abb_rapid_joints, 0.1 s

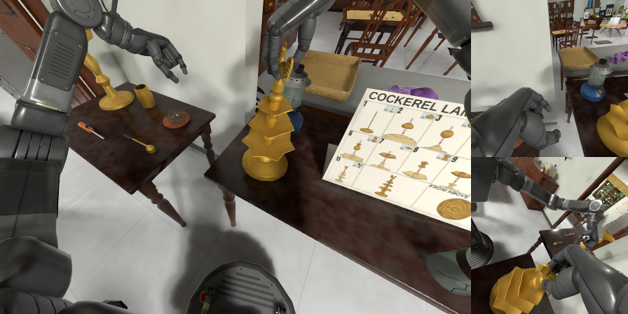R joints 120 11 -75 51 126 -96 -55, 543 0 342, 0 0 -100, -29 96 0, 8, tips 14 34 124, 20 56 125, 4 57 125, -12 52 122, -27 54 109. L joints 91 51 -42 79 86 -84 29, 613 295 293, -3 -50 -87, -100 7 0, 24, tips 15 -19 125, 15 -74 126, 6 -43 74, -10 -41 66, -21 -39 59. Torso joints 167. Base. Camera 170 20 500, 60 16 -78, 21 -98 -4
T_ROB_R: MoveAbsJ [119.5,11.4,-75.1,51.0,126.2,-96.0,-54.7], vmax, fine, tool0;
T_ROB_R: g_MoveTo 7.5;
T_ROB_R: Set_thumb [14.2,34.1,124.3];
T_ROB_R: Set_index [20.3,56.2,125.0];
T_ROB_R: Set_middle [3.6,57.1,125.2];
T_ROB_R: Set_ring [-12.3,51.8,122.0];
T_ROB_R: Set_little [-27.2,53.7,109.4];
T_ROB_L: MoveAbsJ [91.2,51.2,-41.7,78.8,86.2,-83.6,29.3], vmax, fine, tool0;
T_ROB_L: g_MoveTo 24.4;
T_ROB_L: Set_thumb [15.0,-19.2,124.5];
T_ROB_L: Set_index [15.5,-74.0,125.7];
T_ROB_L: Set_middle [6.2,-43.1,73.8];
T_ROB_L: Set_ring [-9.9,-40.6,65.5];
T_ROB_L: Set_little [-21.4,-39.1,59.3];
Set_torso [167.1];
Set_base [0.0,0.0,0.0];

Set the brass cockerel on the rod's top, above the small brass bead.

T_ROB_R: MoveAbsJ [120.0,15.1,-76.3,58.4,124.3,-89.4,-43.7], vmax, fine, tool0;
T_ROB_R: g_MoveTo 0.0;
T_ROB_R: Set_thumb [16.1,52.2,118.3];
T_ROB_R: Set_index [20.0,46.3,121.1];
T_ROB_R: Set_middle [4.1,50.3,122.7];
T_ROB_R: Set_ring [-12.3,51.6,121.9];
T_ROB_R: Set_little [-27.0,53.4,109.3];
T_ROB_L: MoveAbsJ [91.3,51.2,-41.7,78.8,86.2,-83.6,29.4], vmax, fine, tool0;
T_ROB_L: g_MoveTo 24.5;
T_ROB_L: Set_thumb [14.9,-19.3,124.5];
T_ROB_L: Set_index [15.4,-73.4,125.6];
T_ROB_L: Set_middle [6.7,-44.0,73.1];
T_ROB_L: Set_ring [-9.9,-40.6,65.6];
T_ROB_L: Set_little [-21.2,-39.2,58.7];
Set_base [0.1,0.1,0.0];
